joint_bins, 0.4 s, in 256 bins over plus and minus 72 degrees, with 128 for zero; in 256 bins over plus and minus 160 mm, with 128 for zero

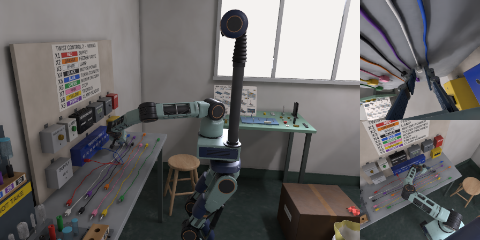R joints -33 85 -59 77 17 41 89, 619 -215 28, 4 -76 -65, 100 5 0, 27. Torso joints 382. Base. Camera 44 1430 744, 11 -95 -30, -99 -12 2

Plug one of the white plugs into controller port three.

128 128 128 128 128 128 128 0 128 128 128 128
